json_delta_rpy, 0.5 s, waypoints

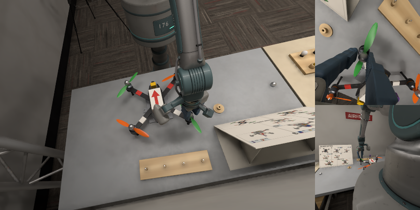R 664 -175 114, 0 -1 -100, 6 -100 1, 27. Base. Camera 846 -328 684, -45 10 -89, 45 89 -12

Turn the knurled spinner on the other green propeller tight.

{"arm": {"position": {"x": 1.3, "y": -1.2, "z": 0.7}, "rotation": {"roll": 0.1, "pitch": 0.2, "yaw": 4.4}, "grip": 0.34}}
